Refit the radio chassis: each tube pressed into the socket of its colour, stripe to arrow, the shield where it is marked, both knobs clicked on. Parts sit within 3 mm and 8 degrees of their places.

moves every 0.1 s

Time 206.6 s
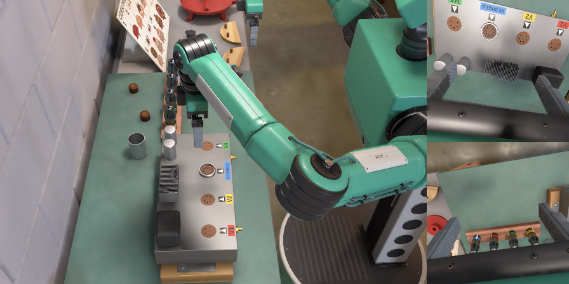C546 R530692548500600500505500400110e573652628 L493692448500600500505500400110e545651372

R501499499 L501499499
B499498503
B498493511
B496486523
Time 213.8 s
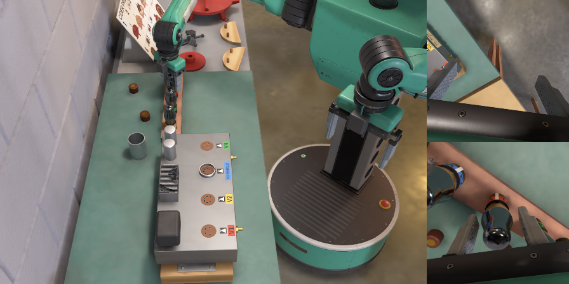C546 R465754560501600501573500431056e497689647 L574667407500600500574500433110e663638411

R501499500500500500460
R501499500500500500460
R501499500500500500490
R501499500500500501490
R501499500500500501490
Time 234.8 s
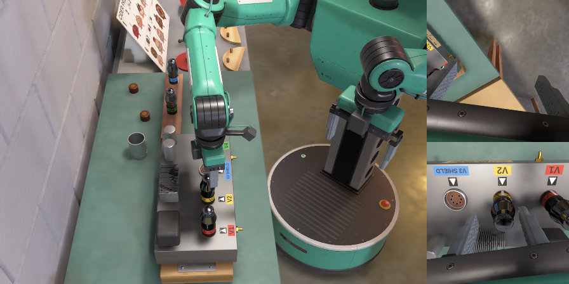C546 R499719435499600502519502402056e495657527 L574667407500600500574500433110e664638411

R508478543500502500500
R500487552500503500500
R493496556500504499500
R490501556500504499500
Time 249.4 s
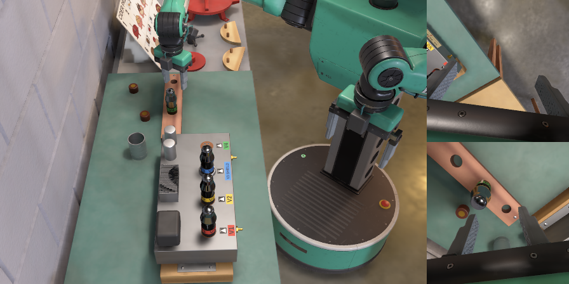C546 R470732537501600500586499448056e484676626 L574667407500600500574500433110e664638411

R486515531501494501500
R493513518
R498510507
R500506502500500500500
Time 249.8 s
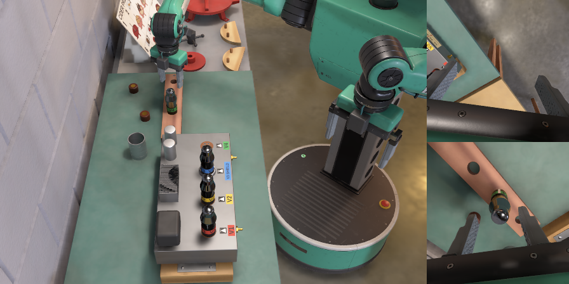C546 R467737543500600501587500451056e488681633 L574667407500600500574500433110e664638411

hold
hold
hold
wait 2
R502498499
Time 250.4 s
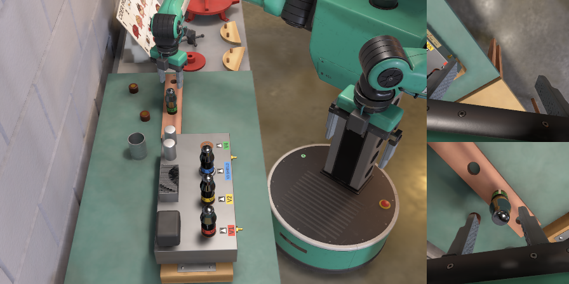C546 R467738544501600501587500451056e488681634 L574667407500600500574500433110e663638411

R502498498
hold
hold
hold
R501504498
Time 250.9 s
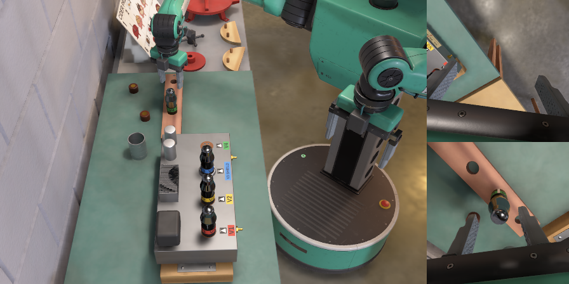C546 R467737543500600501587500451056e488681633 L574667407500600500574500433110e663638411

R499510496
R498520494500499500500
R498526493
R499528496e495498490
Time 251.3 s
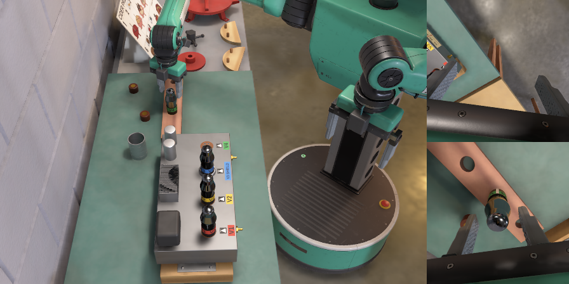C546 R466747541501600501588500452056e486682631 L574667407500600500574500433110e664638411

R500524498
R501516500
R501509500
R501503500
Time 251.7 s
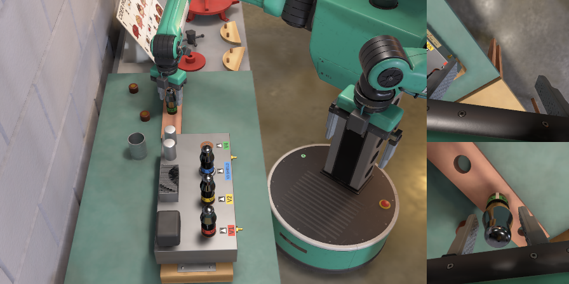C546 R465754540501600501588500452056e485682629 L574667407500600500574500433110e664638411

R501500500
hold
R501499501500499501460
R501499500500499500460
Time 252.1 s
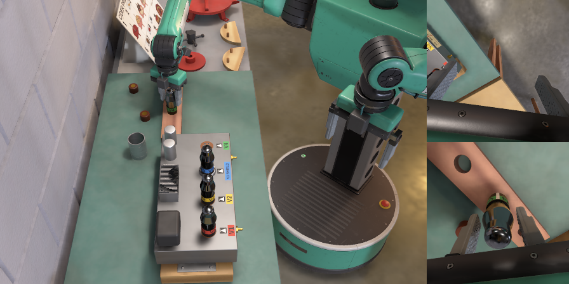C546 R465754541500600501588500453041e485682629 L574667407500600500574500433110e664638411

R501499500500500500460
R501499500500500500490
R502499500500500500490
R502499500500500500490
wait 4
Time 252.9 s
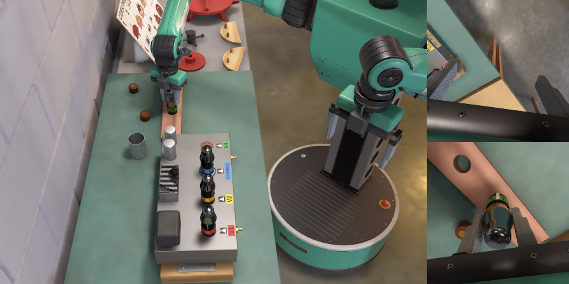C546 R465754540500600501588500453038e485682629 L574667407500600500574500433110e664638411

R501494501
R501487500
R502476498500502500500
R505468493500504500500
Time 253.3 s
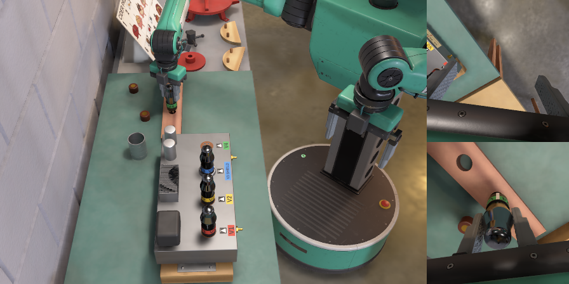C546 R466747540500600501587500451038e485681630 L574667407500600500574500433110e664638411

R510464483500508500500
R515465473500513500500
R519471465501517500500e487479467
R521477460500519500500e487477461
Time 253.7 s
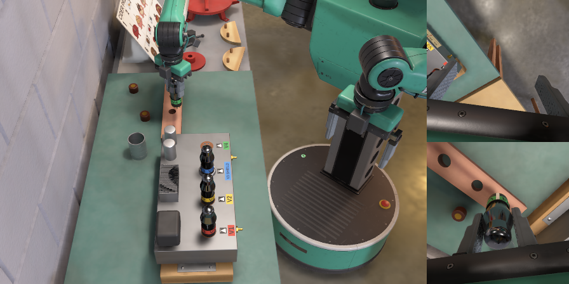C546 R472734528500600501575501434038e482675621 L574667407500600500574500433110e664638411

R523482458500519500500
R523485458500518500500
R523486457500519500500
R523487458499519500500
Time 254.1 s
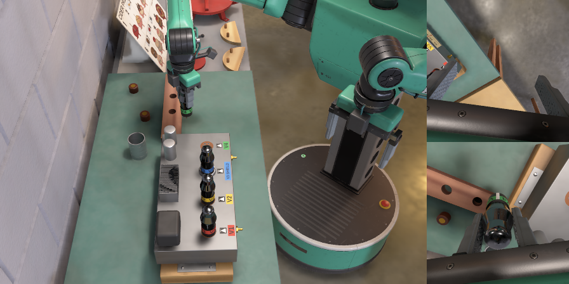C546 R481728509500600501555501416038e478667603 L574667407500600500574500433110e664638411

R523487458499518500500e497480455
R523487458500518500500e499480453
R522487458500518500500e501483452
R522489458499518500500
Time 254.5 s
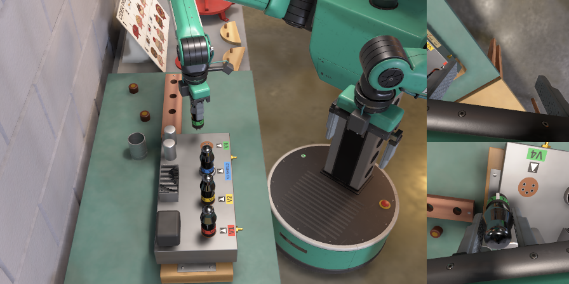C546 R490723491500600501530501405038e477659585 L574667407500600500574500433110e664638411

R520493463499513500500
R516497471500508500500
R510502482
R505505493
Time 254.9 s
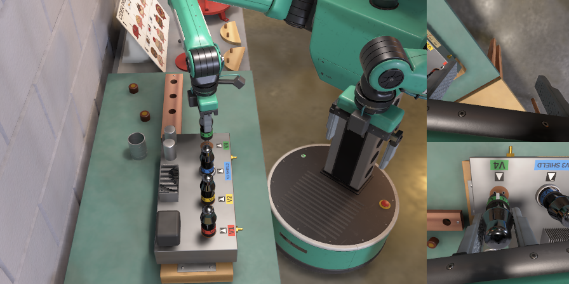C546 R495723480500600502520502402038e479657571 L574667407500600500574500433110e664638411

R502505499
hold
hold
hold
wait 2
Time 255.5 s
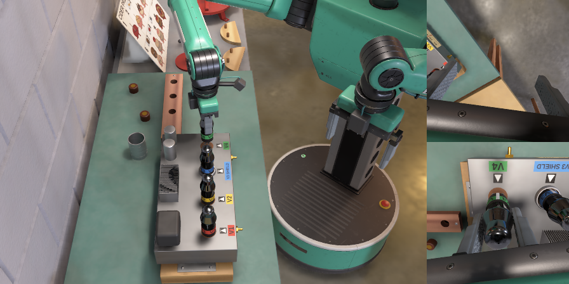C546 R495724480500600501521501402038e479657570 L574667407500600500574500433110e664638411

R500499502
hold
hold
hold
R500503501
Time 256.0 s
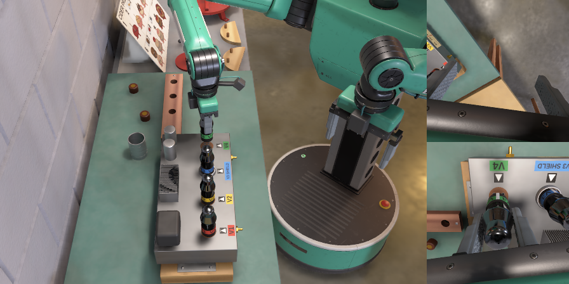C546 R495724480500600501521501402038e479657570 L574667407500600500574500433110e664638411

R500507501499501501500
R501510501
R501509501
R501508500
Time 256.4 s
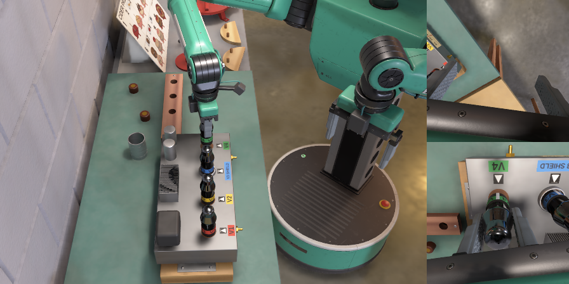C546 R495728480499600500520501402038e478659570 L574667407500600500574500433110e664638411

R501508500
R501508501
R500508501
R500509501e500501496
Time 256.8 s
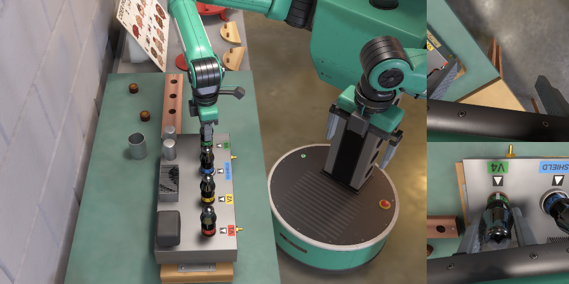C546 R495732480499600500520500402038e478661570 L574667407500600500574500433110e664638411

R501509501
R501509501
R501510502
R501511502
hold
